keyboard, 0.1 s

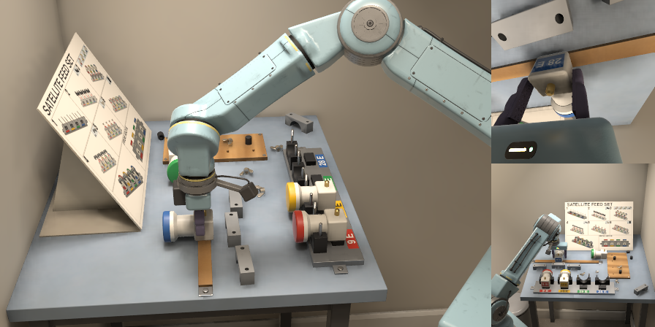R -86 652 911, 0 100 0, 7 0 -100, 58. Base. Camera 692, 0 49 87, 100 1 0

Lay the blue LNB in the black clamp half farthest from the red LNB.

> x25
